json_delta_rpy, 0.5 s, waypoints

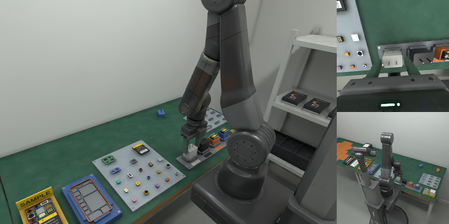R 301 -19 72, 1 0 -100, 0 -100 0, 63. Base. Camera -154 569 643, 63 -61 -48, -66 -74 6

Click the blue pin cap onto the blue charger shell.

{"arm": {"position": {"x": 4.2, "y": -1.6, "z": 39.8}, "rotation": {"roll": 0.0, "pitch": 0.0, "yaw": 1.0}, "grip": 0.62}}
